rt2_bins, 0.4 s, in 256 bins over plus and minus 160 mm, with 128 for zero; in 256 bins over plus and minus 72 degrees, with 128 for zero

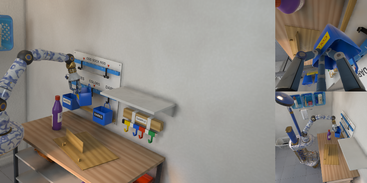R 637 -40 1113, 14 -28 -95, 85 -46 26, 0, tips 0 -9 146, 6 5 146, -5 5 147. Base. Camera -629 -1523 1759, 77 57 -30, 62 -78 11

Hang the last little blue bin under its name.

0 150 147 84 128 129 169 253 128 128 128 128 128 128 128 128 128 128 128 128
